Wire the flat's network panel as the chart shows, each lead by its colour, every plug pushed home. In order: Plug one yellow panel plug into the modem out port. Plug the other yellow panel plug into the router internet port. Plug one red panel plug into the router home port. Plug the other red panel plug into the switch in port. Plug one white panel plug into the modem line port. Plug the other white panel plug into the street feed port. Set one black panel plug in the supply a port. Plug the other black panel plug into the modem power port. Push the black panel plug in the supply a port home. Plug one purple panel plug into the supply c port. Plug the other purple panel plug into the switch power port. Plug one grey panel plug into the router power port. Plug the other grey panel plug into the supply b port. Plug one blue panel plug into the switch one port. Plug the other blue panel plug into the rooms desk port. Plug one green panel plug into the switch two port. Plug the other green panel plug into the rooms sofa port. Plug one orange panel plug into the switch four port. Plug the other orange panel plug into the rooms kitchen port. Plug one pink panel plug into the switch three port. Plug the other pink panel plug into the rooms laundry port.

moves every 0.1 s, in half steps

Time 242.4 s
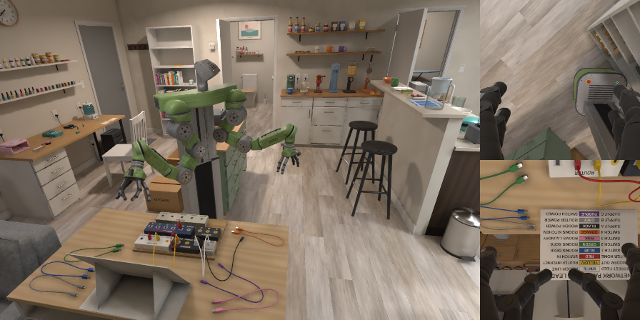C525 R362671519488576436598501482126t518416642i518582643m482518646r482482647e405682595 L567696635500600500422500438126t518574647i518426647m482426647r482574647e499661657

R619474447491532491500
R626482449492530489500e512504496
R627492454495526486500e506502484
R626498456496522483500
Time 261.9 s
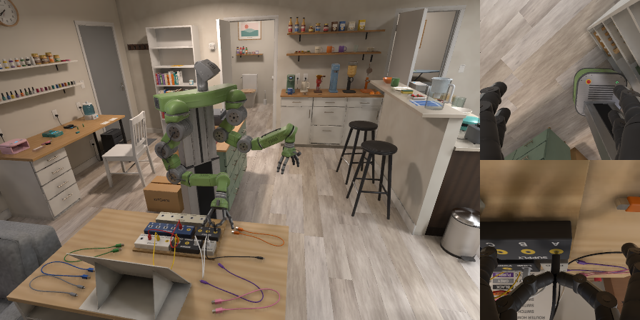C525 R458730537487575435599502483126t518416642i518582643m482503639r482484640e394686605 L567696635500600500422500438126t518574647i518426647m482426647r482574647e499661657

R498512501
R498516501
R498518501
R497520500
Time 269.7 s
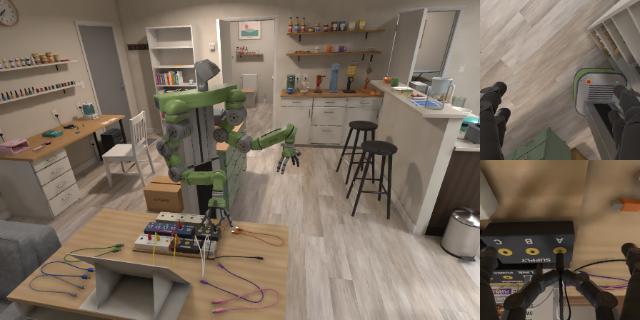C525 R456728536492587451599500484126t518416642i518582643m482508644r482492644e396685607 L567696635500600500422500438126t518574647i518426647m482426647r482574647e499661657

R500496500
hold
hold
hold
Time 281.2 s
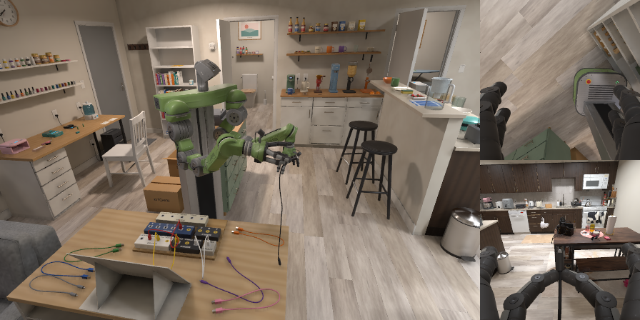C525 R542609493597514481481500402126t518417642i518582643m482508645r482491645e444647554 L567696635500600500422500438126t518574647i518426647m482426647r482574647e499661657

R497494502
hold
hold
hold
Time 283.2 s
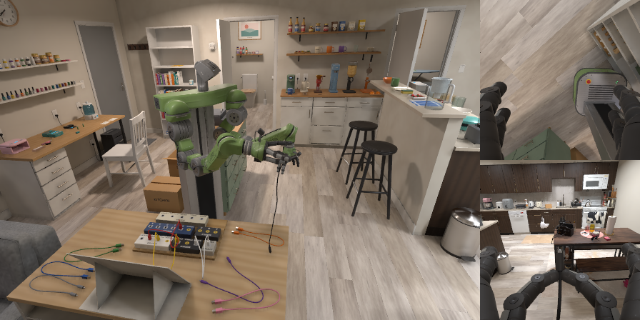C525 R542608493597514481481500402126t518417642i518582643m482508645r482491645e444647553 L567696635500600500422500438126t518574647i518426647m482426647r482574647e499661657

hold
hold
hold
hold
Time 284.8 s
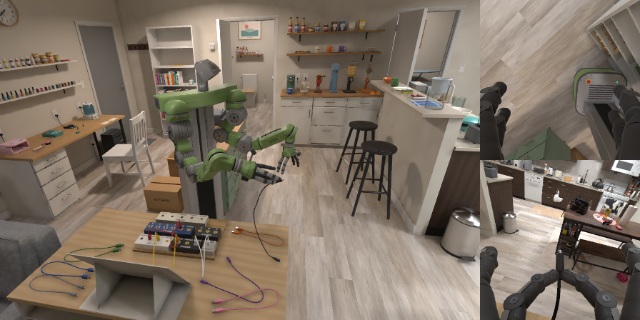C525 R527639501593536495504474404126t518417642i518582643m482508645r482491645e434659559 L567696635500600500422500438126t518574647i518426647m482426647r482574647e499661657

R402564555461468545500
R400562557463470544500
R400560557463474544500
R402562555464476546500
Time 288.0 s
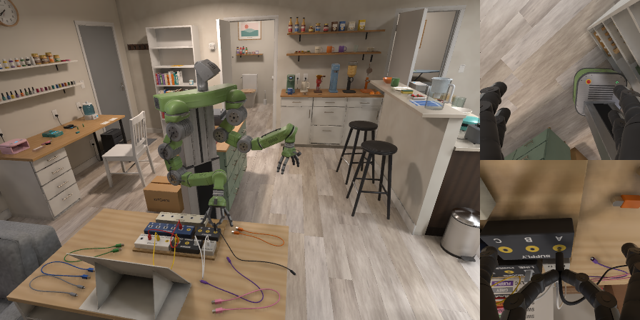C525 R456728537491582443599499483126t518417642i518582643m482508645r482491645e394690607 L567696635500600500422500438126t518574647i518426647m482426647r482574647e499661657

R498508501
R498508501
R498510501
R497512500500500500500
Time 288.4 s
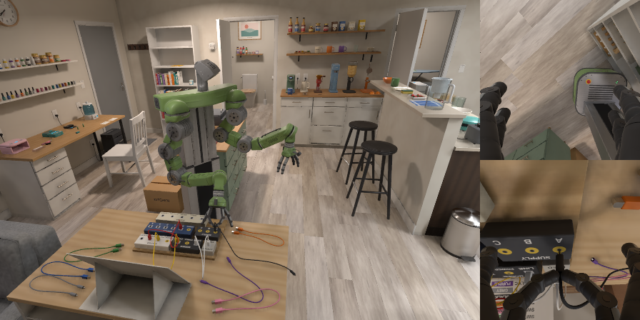C525 R456728537491581442599499483126t518417642i518582643m482508644r482491644e394690607 L567696635500600500422500438126t518574647i518426647m482426647r482574647e499661657

hold
hold
R499510498
hold
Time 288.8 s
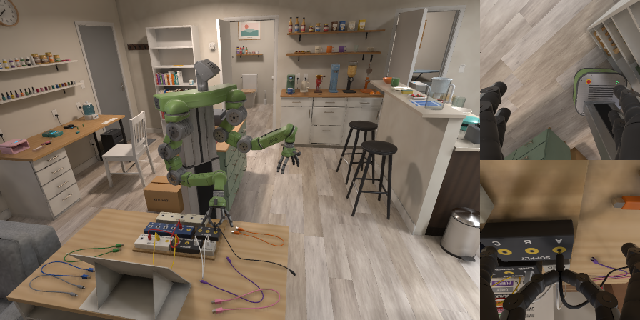C525 R456728537491581441599499483126t518417642i518582643m482508644r482491644e394690607 L567696636500600500422500438126t518574647i518426647m482426647r482574647e499661657

hold
R497508500
R497506500
R498502497
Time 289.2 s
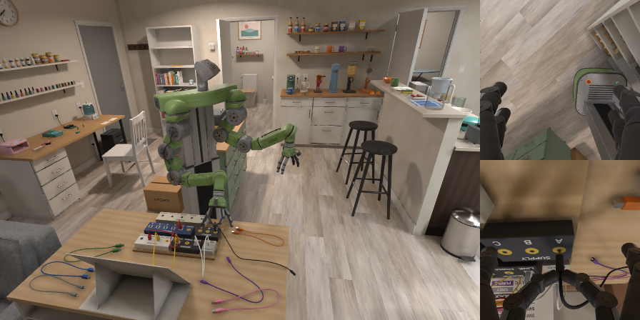C525 R456728537491581442599499483126t518417642i518582643m482508644r482491644e394690607 L567696636500600500422500438126t518574647i518426647m482426647r482574647e499661657

R498500497
hold
hold
hold
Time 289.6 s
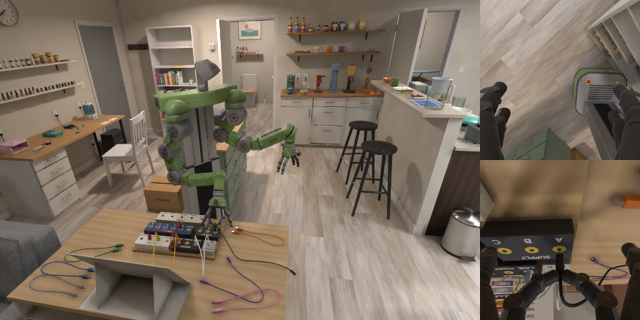C525 R456728537491581442599499483126t518417642i518582643m482508644r482491644e394690607 L567696635500600500422500438126t518574647i518426647m482426647r482574647e499661657

hold
hold
hold
R498498501
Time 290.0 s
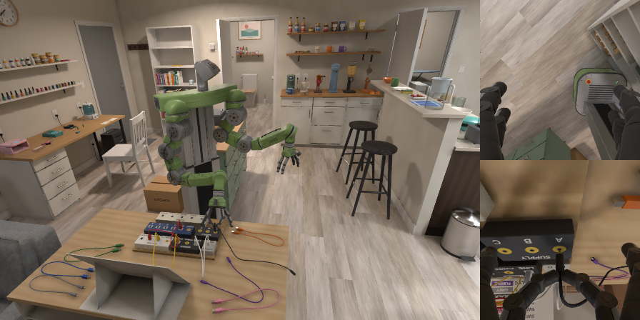C525 R456728537491581442599499483126t518417642i518582643m482508644r482491644e394690607 L567696635500600500422500438126t518574647i518426647m482426647r482574647e499661657

R498494501
R498492501
Rr500513493
hold
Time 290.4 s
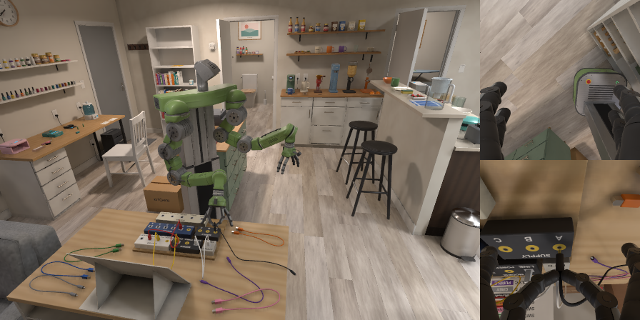C525 R456727537491581442599499483126t518417642i518582643m482508644r482491644e394690607 L567696635500600500422500438126t518574647i518426647m482426647r482574647e499661657

Rr500513492
hold
Rr500513492
R500500500503500500500
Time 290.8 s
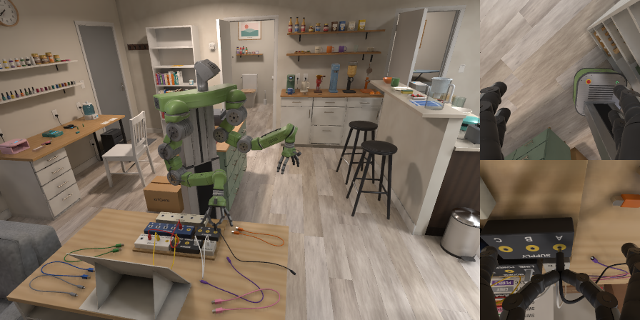C525 R456727537491581442599499483126t518417642i518582643m482507644r482494642e394690607 L567696635500600500422500438126t518574647i518426647m482426647r482574647e499661657

R500498500507500500500
R499498498509500499500
R497498500510498497500
R498500501
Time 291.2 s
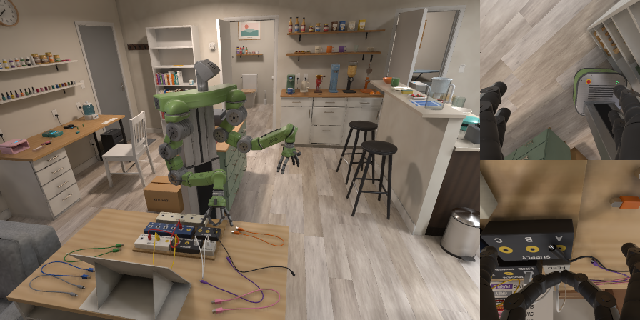C525 R456727537492585447599499484126t518417642i518582643m482506643r482495641e396689607 L567696635500600500422500438126t518574647i518426647m482426647r482574647e499661657

R498502501503500500500
R498506501
R498508501
R498508501
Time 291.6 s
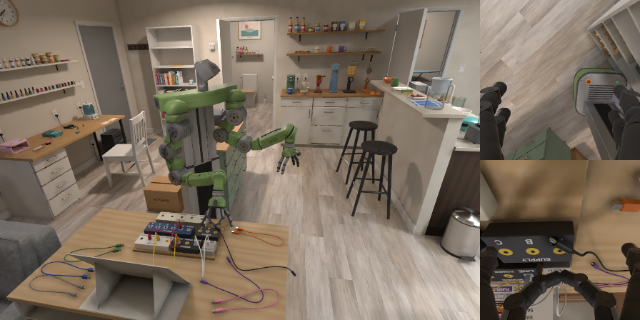C525 R456728537492585448599500484126t518416642i518582643m482506643r482495641e396690607 L567696635500600500422500438126t518574647i518426647m482426647r482574647e499661657

R500506500
R500506500
R498506501
R498504501
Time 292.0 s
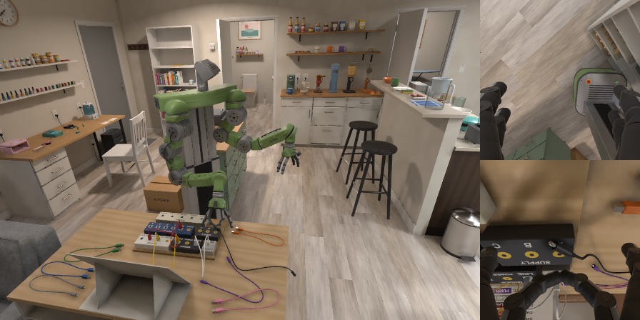C525 R456730537492585448599500484126t518416642i518582643m482506643r482495641e396690607 L567696635500600500422500438126t518574647i518426647m482426647r482574647e499661657

R498502501
hold
hold
hold
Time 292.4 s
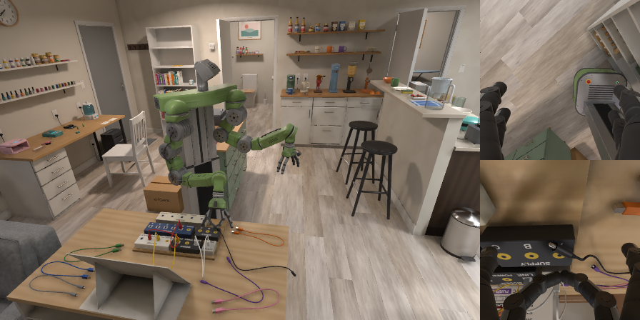C525 R456730537492585448599500484126t518416642i518582643m482506643r482495641e396690607 L567696635500600500422500438126t518574647i518426647m482426647r482574647e499661657

Rm500505503r500500503
Rm500512503r500487506
hold
hold
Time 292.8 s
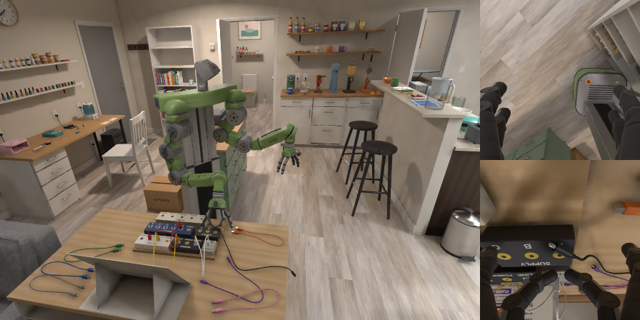C525 R456730537492585448599500484126t518416642i518582643m482515646r482486646e396690607 L567696635500600500422500438126t518574647i518426647m482426647r482574647e499661657

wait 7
R500500500
hold
hold
hold
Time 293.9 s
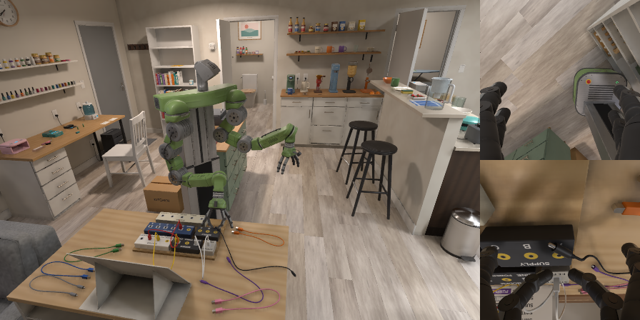C525 R457730537492585448599500484126t518417643i518582643m482518646r482482647e396690607 L567696635500600500422500438126t518574647i518426647m482426647r482574647e499661657

R499480513
R501458526e497500495
R506434540
R508420549
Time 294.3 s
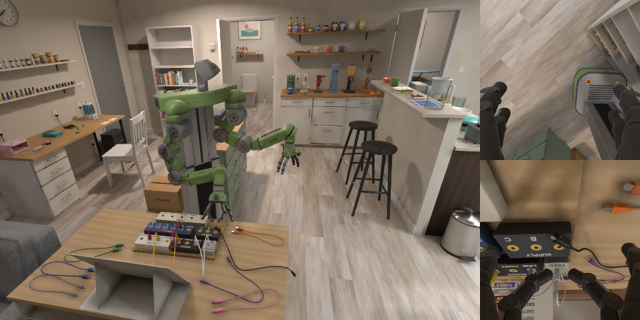C525 R457720543492585448599499484126t518417643i518582643m482518646r482482647e395689606 L567696635500600500422500438126t518574647i518426647m482426647r482574647e499661657

R507412551
R505412545
R504414529
R501422512
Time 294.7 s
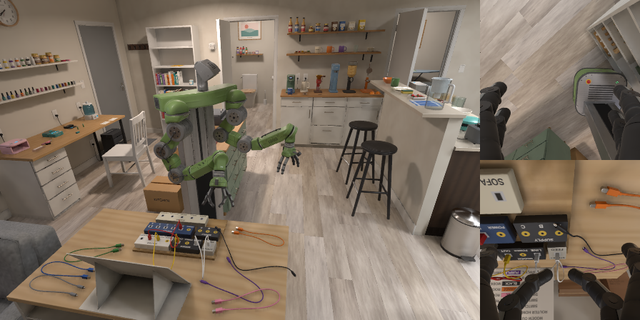C525 R459703550492585448599499484126t518417643i518582643m482518646r482482647e397684603 L567696635500600500422500438126t518574647i518426647m482426647r482574647e499661657

R498436501
R497452500
R498474501
R498490501
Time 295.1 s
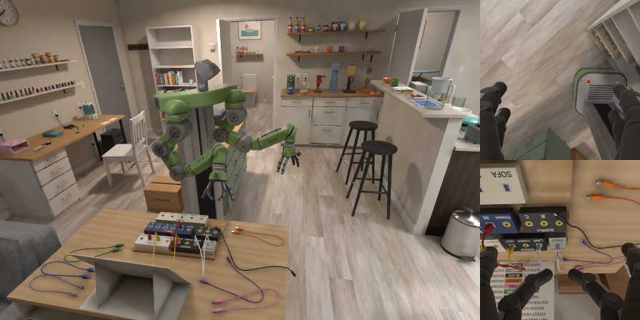C525 R459695550492585448599500484126t518417643i518582643m482518646r482482647e400679602 L567696635500600500422500438126t518574647i518426647m482426647r482574647e499661657

hold
hold
B501501500
B502505500
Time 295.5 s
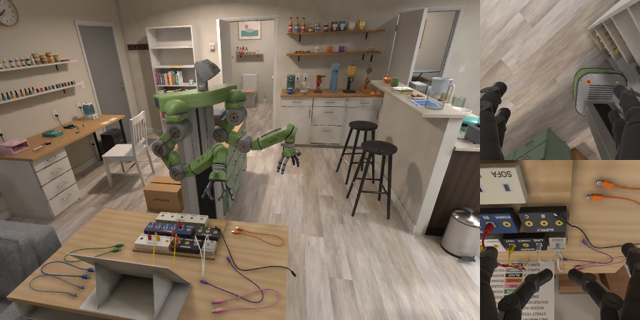C525 R459695550492585448599500484126t518417643i518582643m482518646r482482647e400679602 L567696635500600500422500438126t518574647i518426647m482426647r482574647e499661657

B505511500
B509520500
B514529499
B518537499
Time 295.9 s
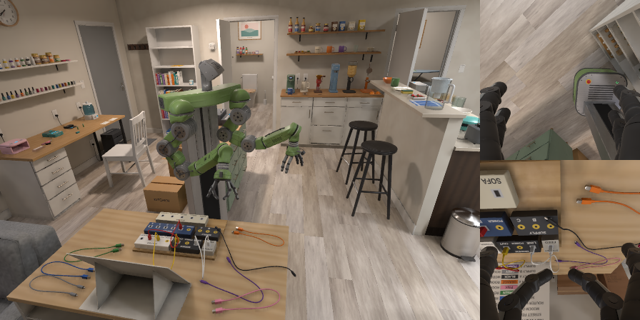C525 R467695553492585448599499484126t518417643i518582643m482518646r482482647e407679604 L576695637500600500422500438126t518574647i518426647m482426647r482574647e507661659

B521544499
B524551500
B526556499
B528560499
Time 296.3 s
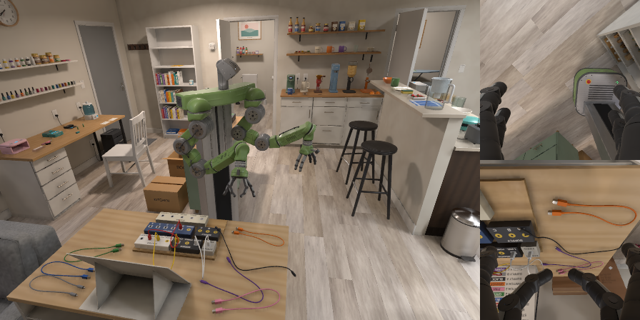C525 R491695558492585448599500483126t518417643i518582643m482518646r482482647e429679609 L600696642500600500422500438126t518574647i518426647m482426647r482574647e528661664

B529563499
B530565499
B531565499
B531565499
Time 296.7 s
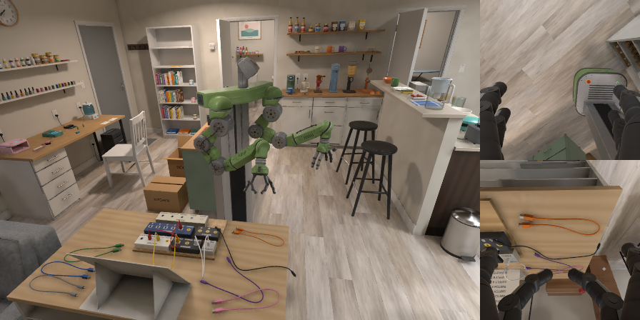C525 R520695565491585448599500483126t518417643i518582643m482518646r482482647e457679616 L629696649500600500422500438126t518574647i518426647m482426647r482574647e557661670

B531564499
B530562499
B528558499
B525553499
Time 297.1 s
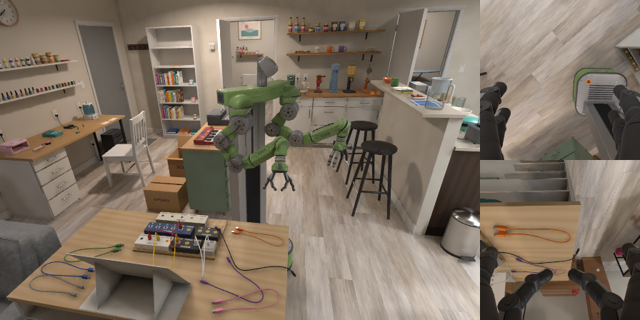C525 R547695571491585448599500483126t518417643i518582643m482518646r482482647e485679622 L656696655500600500421500438126t518574647i518426647m482426647r482574647e585661676

B522547499
B518540500
B515533500
B512525500
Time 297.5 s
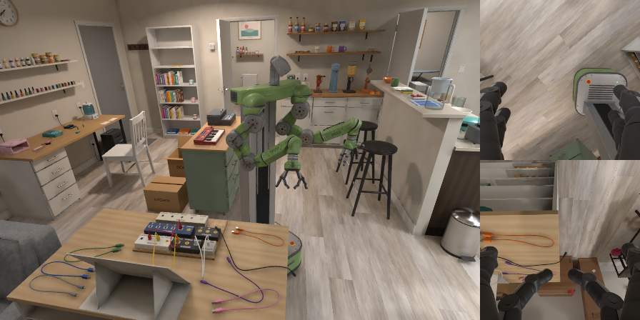C525 R563695575491585448598500483126t518417643i518582643m482518646r482482647e503679627 L673696659500600500421500438126t518574647i518426647m482426647r482574647e603661681

B508517499
B504508500
hold
hold
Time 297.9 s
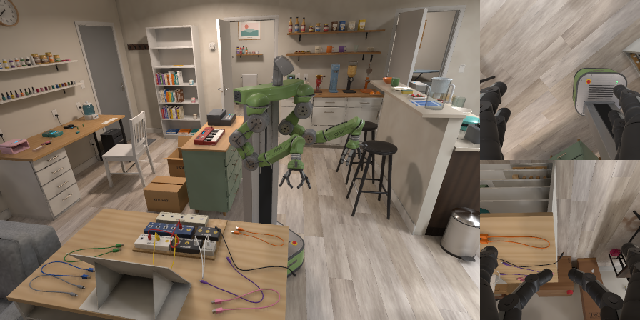C525 R567695576491585448598500483126t518417643i518582643m482518646r482482647e508679628 L676696659500600500421500438126t518574647i518426647m482426647r482574647e608661682

hold
hold
hold
R490492497
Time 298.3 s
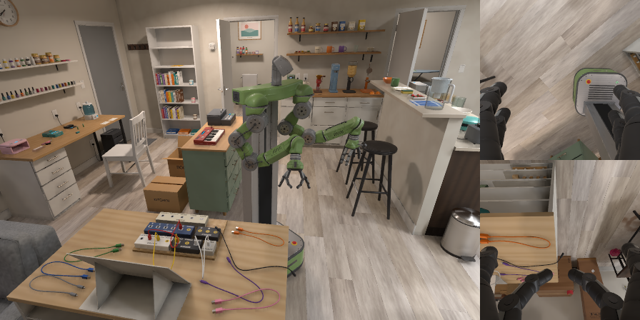C525 R566695575491585448599500483126t518417643i518582643m482518646r482482647e508679628 L676696659500600500421500438126t518574647i518426647m482426647r482574647e608661682

R473486490e484492509
R449496480e471502521
R427514471
R409532462499500506500
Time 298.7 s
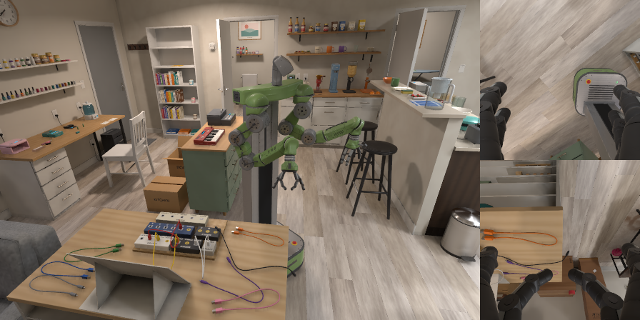C525 R555695571491585449599500483126t518417643i518582643m482518646r482482647e503680632 L676696659500600500421500438126t518574647i518426647m482426647r482574647e608661682

R400540456499500513500
R396546454497500527500
R396550454497500541500
R397550456499500547500
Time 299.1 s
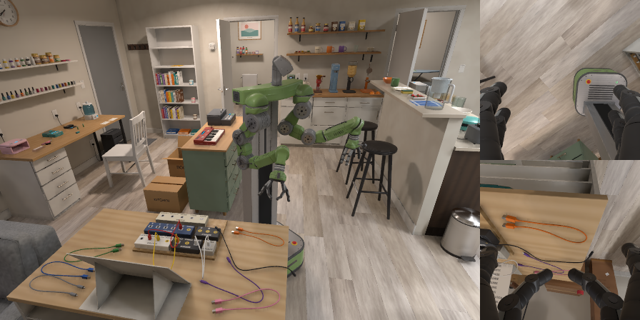C525 R534705561474581448597520483126t518417643i518582643m482518646r482482647e499685642 L676696659500600500421500438126t518574647i518426647m482426647r482574647e608661682

R396550454503504545500
R393548454506508543500
R395546452509510540500
R393540451514510537500
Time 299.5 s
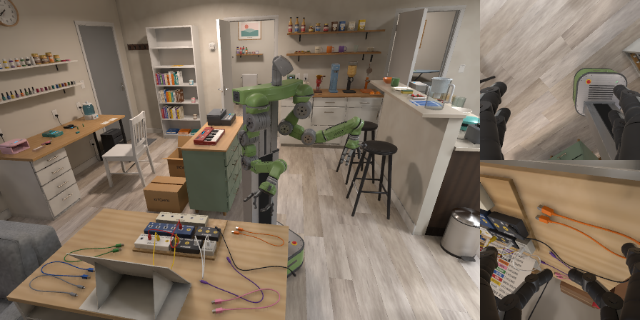C525 R512714551449573454586547481126t518417643i518582643m482518646r482482647e505688645 L676696659500600500421500438126t518574647i518426647m482426647r482574647e608661682

R392536449519512533500
R390530449528514529500
R390522449539516524500
R395510450552516514500
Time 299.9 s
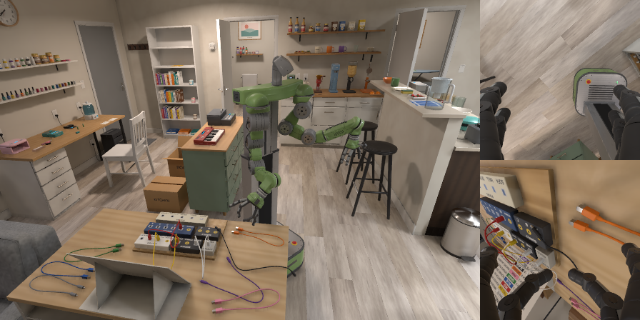C525 R489720542433570477574566486126t518417643i518582643m482518646r482482647e516692633 L676696659500600500421500438126t518574647i518426647m482426647r482574647e608661682

R403500451562516507500
R419488455569512500500e504486340
R436482462571508493500
R451478469573504489500
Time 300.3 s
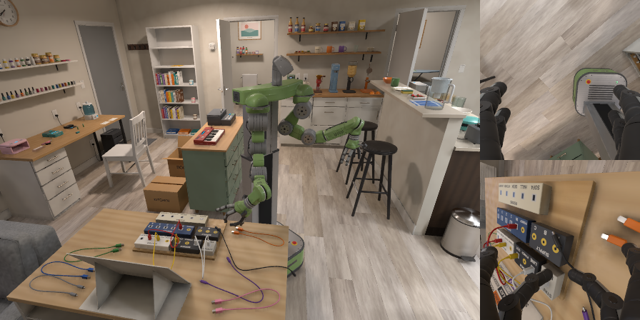C525 R473718534433572517574565514126t518417643i518582643m482518646r482482647e518689603 L676696659500600500421500438126t518574647i518426647m482426647r482574647e608661682

R463480475570500487500
R472482481562498487500
R480486485557496486500
R483492487554494486500
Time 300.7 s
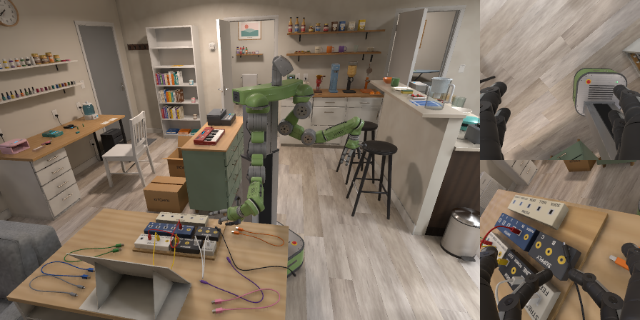C525 R468715531439564547579546541126t518417643i518582643m482518646r482482647e514676580 L676696659500600500421500438126t518574647i518426647m482426647r482574647e608661682

R487496489554492486500
R491500491550492487500
R495502493542492487500e490442428
R497506495532494490500e492456441
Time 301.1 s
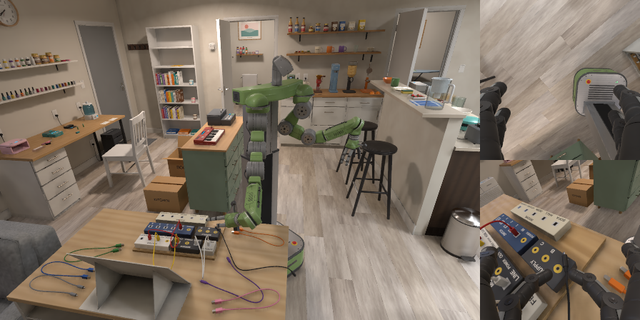C525 R466715529441550564580522556126t518417643i518582643m482518646r482482647e511662564 L676696659500600500421500438126t518574647i518426647m482426647r482574647e608661682

R497510500520496493500
R500510503512498496500
R500504503
hold
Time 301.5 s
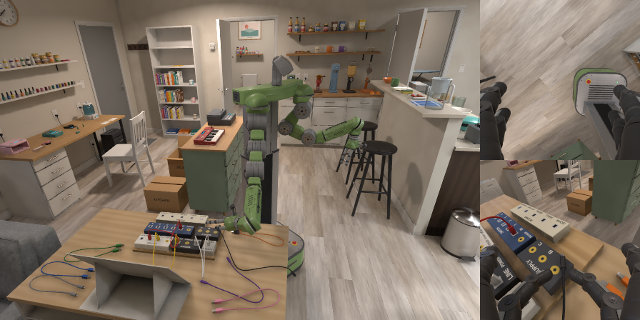C525 R466717528441546567579516559126t518417643i518582643m482518646r482482647e510658557 L676696659500600500421500438126t518574647i518426647m482426647r482574647e608661682

hold
hold
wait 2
R501496504
hold
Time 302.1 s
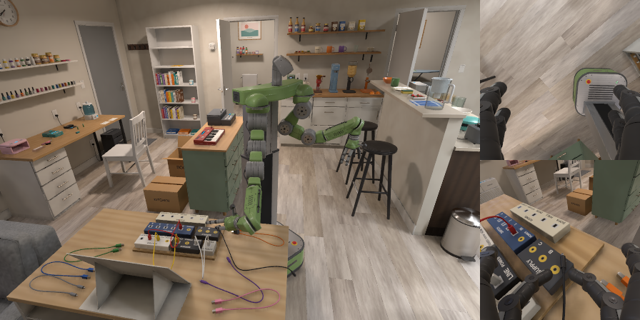C525 R466717528441546567579516559126t518417643i518582643m482518646r482482647e510658558 L676696659500600500421500438126t518574647i518426647m482426647r482574647e608661682

hold
hold
R493510510500498500500
R485522520497496500500
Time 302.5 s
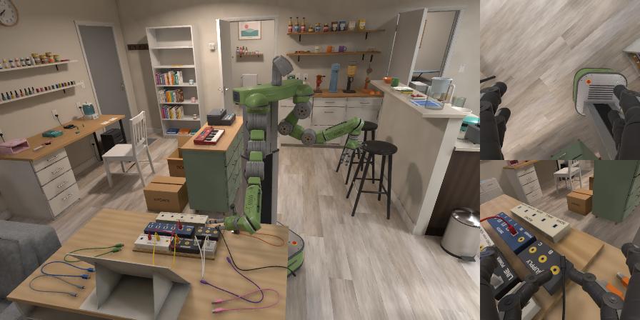C525 R466717529441546566579516559126t518417643i518582643m482518646r482482647e510659559 L676696659500600500421500438126t518574647i518426647m482426647r482574647e608661682

R474536533497494500500e495542538
R471540535497494500500e494540536
R479542525
R491540511
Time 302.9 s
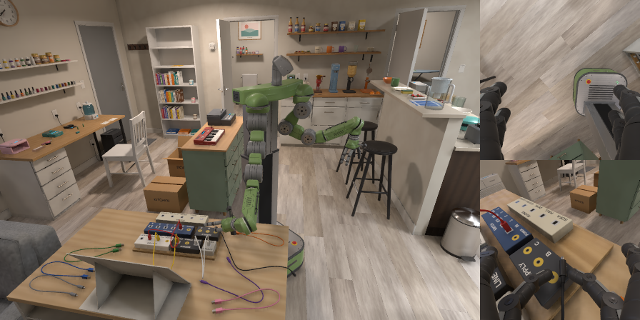C525 R461726535439547564577516562126t518417643i518582643m482518646r482482647e509667565 L676696659500600500421500438126t518574647i518426647m482426647r482574647e608661682

R498530501
R501522502
R501512502
hold
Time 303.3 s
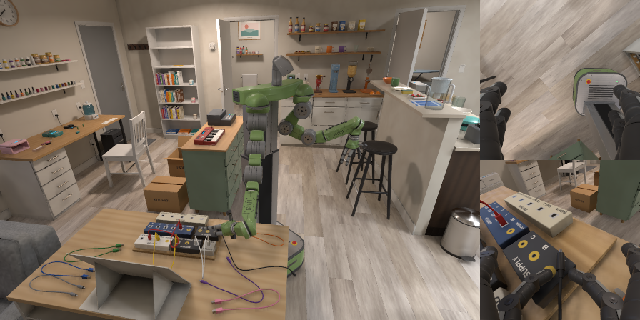C525 R460731534439547564577516562126t518417643i518582643m482518646r482482647e509667563 L676696659500600500421500438126t518574647i518426647m482426647r482574647e608661682

hold
hold
R500498503
Rm500491500r500508500
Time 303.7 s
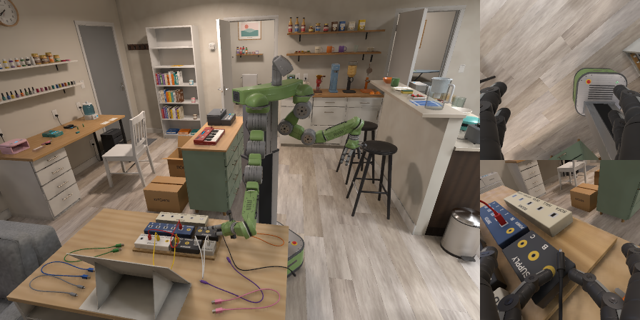C525 R460731535439547564577516562126t518417643i518582643m482518646r482482647e509667564 L676696659500600500421500438126t518574647i518426647m482426647r482574647e608661682

Rm500486498r500514497
Rm500485497r500516496
Rm500478493r500522492
hold
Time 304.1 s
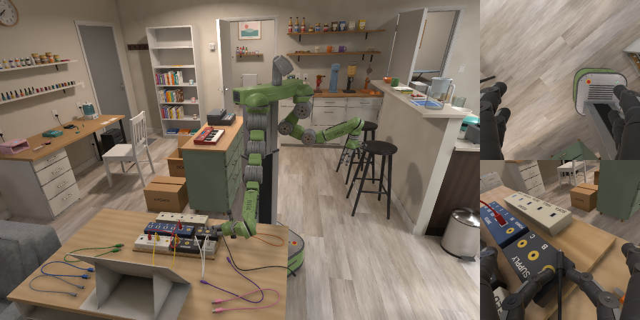C525 R461731535439547564577516562126t518417643i518582643m482515648r482484649e509667563 L676696659500600500421500438126t518574647i518426647m482426647r482574647e608661682

Rm500480493
Rm500481493r500523491
Rm500482493
hold
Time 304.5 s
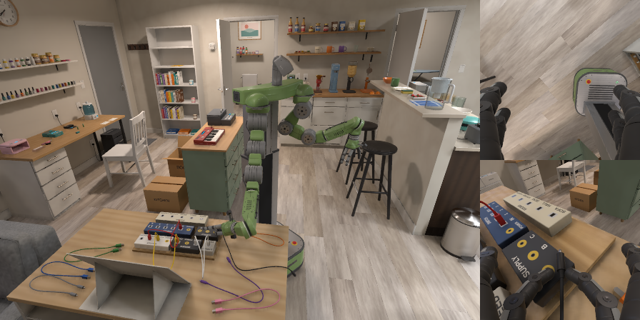C525 R461730534439547564577516561126t518417642i518582643m482514648r482484650e509667563 L676696659500600500421500438126t518574647i518426647m482426647r482574647e608661682

hold
hold
Rm500484491r500514493
Rm500482491r500517492
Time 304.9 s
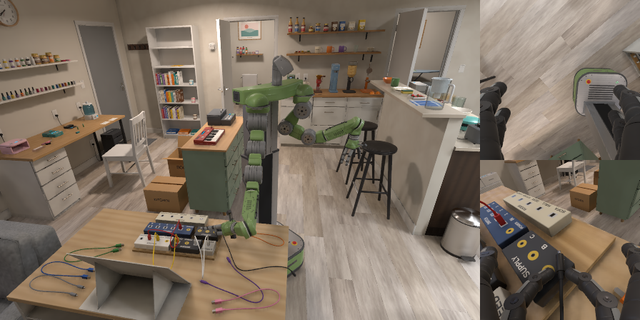C525 R460730535439547564577516561126t518417642i518582643m482513648r482484650e509667563 L676696659500600500421500438126t518574647i518426647m482426647r482574647e608661682

Rm500484492
Rm500488495
hold
Rm500489496r500517492
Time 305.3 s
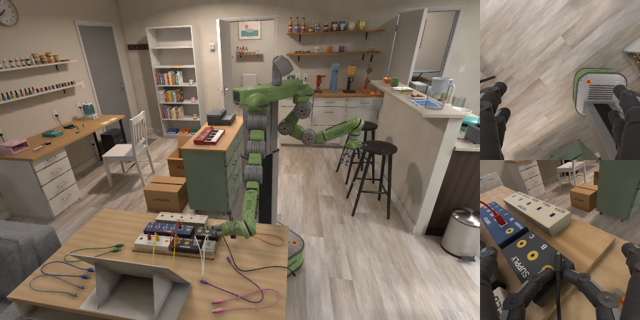C525 R460730535439547564577516561126t518416642i518582643m482511646r482483650e509667563 L676696659500600500421500438126t518574647i518426647m482426647r482574647e608661682

Rm500490496
hold
hold
hold
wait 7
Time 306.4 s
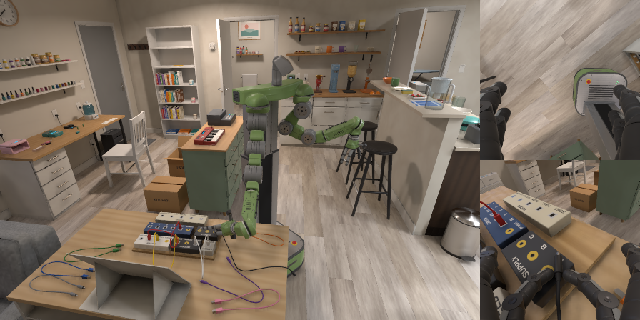C525 R460731535439547564577516561126t518416642i518582643m482511645r482483649e509667563 L676696659500600500421500438126t518574647i518426647m482426647r482574647e608661682

hold
Rt500504502m500494498r500512495
Rt501500500m500511500r500488500
Rt500499499m500515499r500482499
Rm500516499r500481500
Rm500504500r500480500
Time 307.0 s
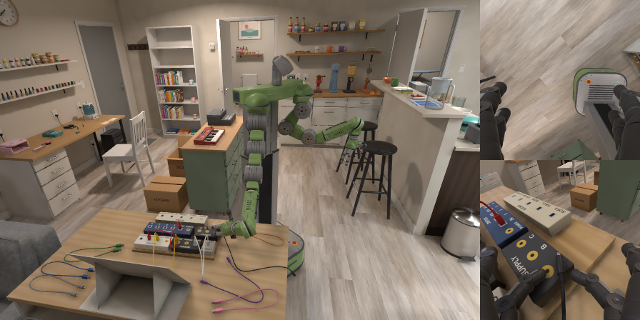C525 R460731535439547564577516562126t518417642i518582643m482523644r482470649e509667564 L676696659500600500421500438126t518574647i518426647m482426647r482574647e608661682

Rm500496501r500499500
Rm500494502r500508499
Rr500511498
Rt500501500m500497501
